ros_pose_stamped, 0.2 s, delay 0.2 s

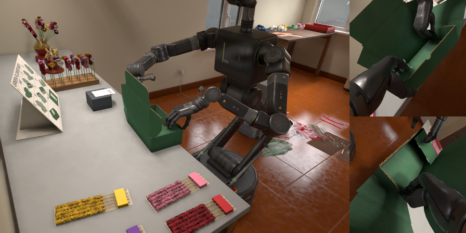R 600 -126 804, 22 -19 -96, 5 98 -18, 0, tips 15 39 123, 21 51 125, 3 50 125, -12 49 121, -27 49 109. L 511 102 832, 22 -10 -97, -87 42 -24, 60, tips 15 -8 124, 21 -83 125, 4 -84 125, -13 -85 122, -28 -86 109. Base. Camera 1107 875 1439, -52 -69 -50, -82 57 6
right_pose: {position: {x: 0.5995, y: -0.1264, z: 0.8042}, orientation: {x: 0.015, y: 0.989, z: -0.095, w: 0.115}}
right_gripper: {position: 0.0000}
right_thumb: {thumb_x: 0.0151, thumb_y: 0.0386, thumb_z: 0.1234}
right_index: {index_x: 0.0208, index_y: 0.0509, index_z: 0.1253}
right_middle: {middle_x: 0.0033, middle_y: 0.0498, middle_z: 0.1249}
right_ring: {ring_x: -0.0118, ring_y: 0.0487, ring_z: 0.1208}
right_little: {little_x: -0.0271, little_y: 0.0485, little_z: 0.1091}
left_pose: {position: {x: 0.5109, y: 0.1018, z: 0.8316}, orientation: {x: -0.528, y: 0.840, z: -0.103, w: 0.067}}
left_gripper: {position: 0.0600}
left_thumb: {thumb_x: 0.0152, thumb_y: -0.0084, thumb_z: 0.1241}
left_index: {index_x: 0.0208, index_y: -0.0833, index_z: 0.1254}
left_middle: {middle_x: 0.0041, middle_y: -0.0835, middle_z: 0.1249}
left_ring: {ring_x: -0.0129, ring_y: -0.0847, ring_z: 0.1219}
left_little: {little_x: -0.0278, little_y: -0.0862, little_z: 0.1093}
base: {forward: 0.0000, left: 0.0000, turn_left: 0.000}

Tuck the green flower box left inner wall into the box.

right_pose: {position: {x: 0.5988, y: -0.1269, z: 0.7980}, orientation: {x: 0.014, y: 0.989, z: -0.098, w: 0.109}}
right_thumb: {thumb_x: 0.0164, thumb_y: 0.0758, thumb_z: 0.1023}
right_index: {index_x: 0.0179, index_y: 0.0217, index_z: 0.1076}
right_middle: {middle_x: 0.0041, middle_y: 0.0439, middle_z: 0.1225}
right_ring: {ring_x: -0.0117, ring_y: 0.0480, ring_z: 0.1205}
right_little: {little_x: -0.0280, little_y: 0.0493, little_z: 0.1093}
left_pose: {position: {x: 0.5089, y: 0.1146, z: 0.8258}, orientation: {x: -0.397, y: 0.907, z: -0.130, w: 0.057}}
left_gripper: {position: 0.0681}
left_thumb: {thumb_x: 0.0151, thumb_y: -0.0049, thumb_z: 0.1242}
left_index: {index_x: 0.0208, index_y: -0.0884, index_z: 0.1255}
left_middle: {middle_x: 0.0040, middle_y: -0.0887, middle_z: 0.1255}
left_ring: {ring_x: -0.0124, ring_y: -0.0883, ring_z: 0.1216}
left_little: {little_x: -0.0273, little_y: -0.0909, little_z: 0.1083}
base: {forward: -0.0001, left: 0.0001, turn_left: 0.000}
